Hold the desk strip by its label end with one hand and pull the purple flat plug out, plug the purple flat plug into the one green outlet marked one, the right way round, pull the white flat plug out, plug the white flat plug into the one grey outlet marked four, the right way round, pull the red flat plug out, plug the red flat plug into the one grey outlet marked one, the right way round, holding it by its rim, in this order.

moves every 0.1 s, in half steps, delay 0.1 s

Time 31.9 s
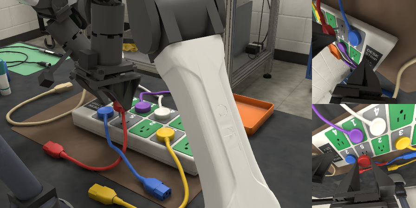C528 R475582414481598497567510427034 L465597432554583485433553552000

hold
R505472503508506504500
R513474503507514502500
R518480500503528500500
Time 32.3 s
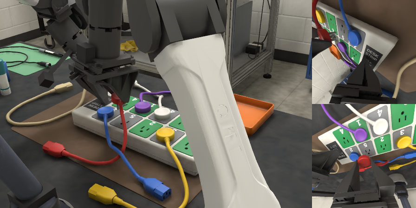C528 R476580415481598499566512426034 L465597432554583485433553552000

R526494499500540500500
R533498496499554498500
R538500492496564498500
R541498489496576498500
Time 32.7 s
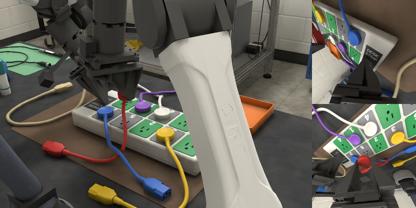C528 R480579414482598504545512412034 L465597432554583485433553552000

R544498487497586500500
R548498486497594500500
R551500486498600501500
R552502485500606503500
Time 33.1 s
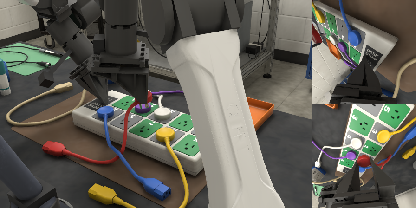C528 R489580411487599508490507401034 L465597432554583485433553552000

R555504485500612503500
R557504486501616504500
R555504488504616505500
R554504486504616505500
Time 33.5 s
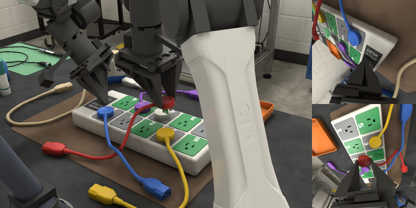C528 R500582408495599513425505435034 L465597432554583485433553552000

R552502488507612505500
R552504488507608505500
R551504489508602504500
R546504493510592502500
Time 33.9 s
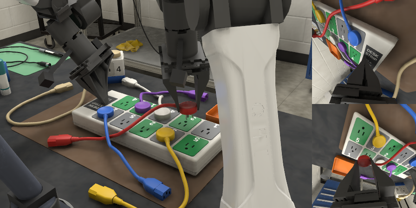C528 R510584404503599515400502506034 L465597432554583485433553552000

R542504494508584501500
R537502495508572501500
R537502498509560498500
R535500502509544495500
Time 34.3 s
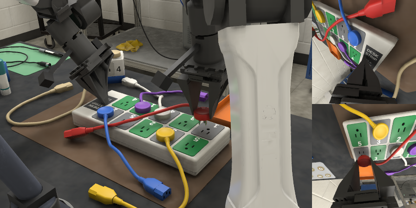C528 R516586401508599514419499559034 L465597432554583485433553552000

R534498506506532492500
R532496507
R529494507505512491500
hold
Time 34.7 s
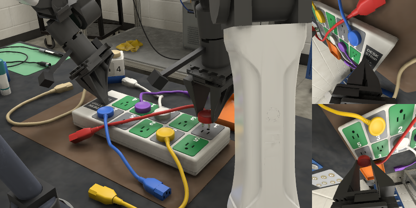C528 R518586401509599513432497573034 L465597432554583485433553552000

hold
R522500508505508493500
R518506506506508498500
R518510506
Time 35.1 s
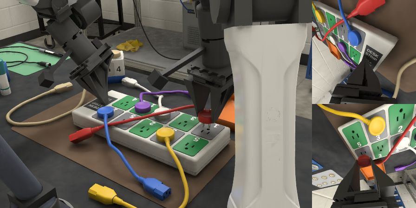C528 R518587401509599513432496574034 L465597432554583485433553552000

R519512505503506495500
R520516502499506493500
R520520499496506493500
R522520498
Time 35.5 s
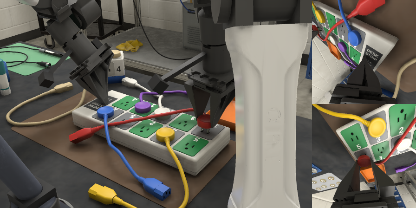C528 R517589400507599513433495574034 L465597432554583485433553552000

R522518498
hold
hold
R523538484488504489500
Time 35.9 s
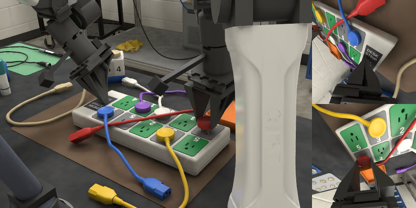C528 R517590400507599513433495574034 L465597432554583485433553552000

R524558469480504488500
R524574454471504488500
R527588438464502486500
R529600426459502485500
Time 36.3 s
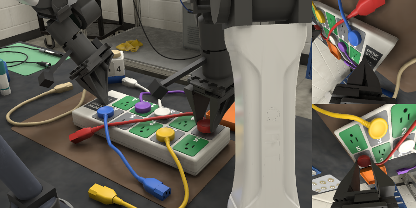C528 R517592400507599512433496574034 L465597432554583485433553552000

R530612412452502486500
R531616406447500484500
R531618401445500484500
R533616402
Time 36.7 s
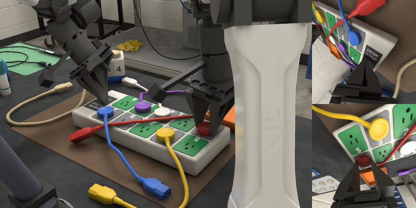C528 R517595399507599511433497574034 L465597432554583485433553552000

R532606408450502484500
R530576436466502487500
R527546470481502490500
R522508498499502490500
R518478519512504493500
R518484516
R519496507505502491500
R519498507504502492500
R519498507
R519498507
hold
R518498506504502492515 L378606435487510568500
R511498504502502496500 L414578457491506549500
R504496502500502500500 L455544480496502527500
R501484502 L476518494499500514500
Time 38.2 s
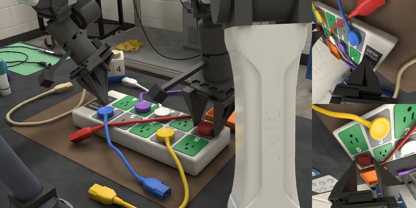C528 R517593400508599513433495575049 L466596432554583486433553552000

R504470502 L493498501501500504500
R507460502 L495474504503500503500
R504456502 L497454503
R504466502 L500456506
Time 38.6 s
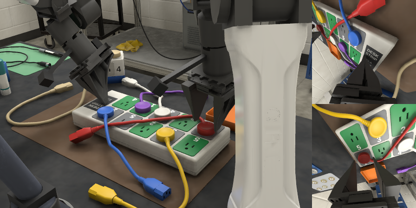C528 R517589400507599512434496575049 L466594433555582486433554551000

hold
R503490500
hold
R504490499503502500526 L498496504504500502540
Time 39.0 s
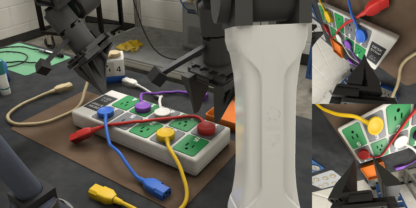C528 R517585400507599512434496575049 L466589433556582486434554552000

R508480491 L493486504510498499540
R515470477503506500500 L487472503517498499540
R525460461504510502500 L476458499524498498540
R533454449504512502500 L469454497528496500500
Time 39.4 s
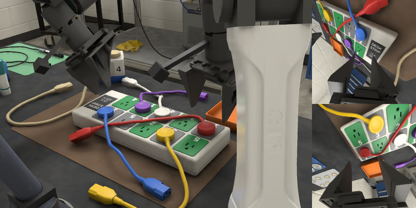C528 R519582399507599514435494576075 L465586433556582492434551555053

R535450445503514503500 L465454496531494503500
R532454447501516504500 L464460494529494504500
R524468454501514504500 L469472494521496503500
R517480465500510503500 L478482495514498504500
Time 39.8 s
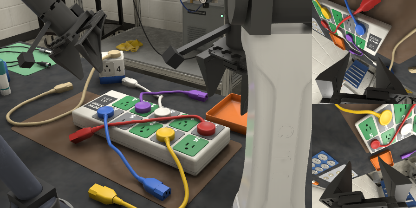C528 R525573390507599516443491581075 L459577433556582510432539562075

R509490479 L487494497
hold
hold
L499496498
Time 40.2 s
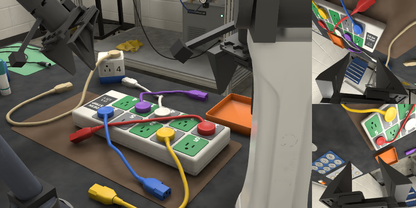C528 R528571386507599515446491584075 L456575433555582516430534563075

hold
R499498496500500503500
hold
hold
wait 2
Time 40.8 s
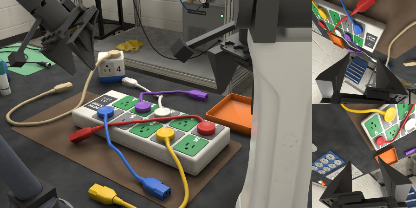C528 R528571386507599515446491584075 L456575433555582515430534563075

hold
hold
hold
hold
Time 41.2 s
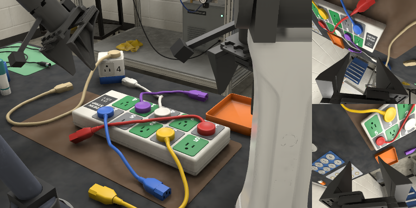C528 R528571386507599515446491584075 L456575433555582515430534563075

hold
hold
hold
hold
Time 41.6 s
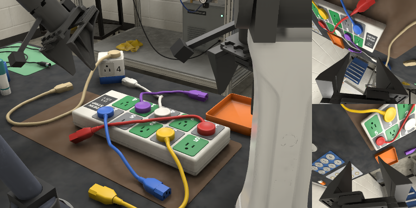C528 R528571386507599515446491584075 L456575433555582515430534563075

done
